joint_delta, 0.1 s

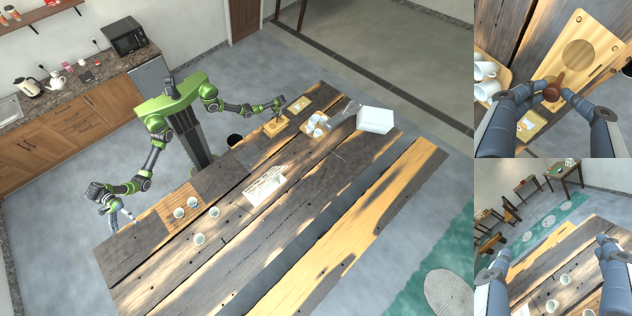R joints 58 72 87 78 -95 107, 579 -655 825, 84 -20 -51, -42 -83 -37, 126, tips 0 -75 146, 12 74 147, -12 74 147. L joints 71 46 48 -16 -112 -44, 283 822 209, 23 14 -96, -82 -50 -27, 21, tips 0 20 144, 12 -17 146, -12 -19 146. Torso joints 731. Base. Camera 1106 -255 1850, -39 25 -89, 63 77 -6

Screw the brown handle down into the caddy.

Rt500500500i500500500m500500500 L501500498500502498482t500483493i500515495m500518494 B500500500
